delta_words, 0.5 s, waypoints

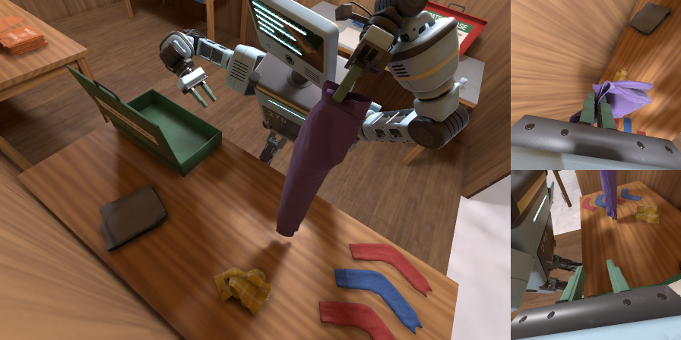R -112 632 769, 67 57 -47, -58 0 -82, 40. L 207 297 415, -45 67 -59, 23 73 65, 7. Base. Camera 941, 9 81 58, 99 -11 0

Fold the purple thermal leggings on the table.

R right 0 L left 32 down 3 away 51 tipaway 13 ccw 4 tipleft 9 close 1 B500500500
